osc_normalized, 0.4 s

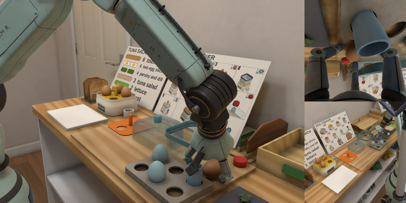R 439 -332 42, 42 27 -87, 17 92 37, 62, tips 0 -39 146, 34 20 146, -34 19 147. Base. Camera -43 -716 395, 58 76 -30, 80 -60 0

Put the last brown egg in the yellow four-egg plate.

[0.001, 0.003, -0.009, -0.007, -0.010, 0.001, 0.24, 0.000, 0.026, 0.000, -0.026, -0.012, 0.000, 0.032, -0.013, 0.000, 0.000, 0.000, 0.000]
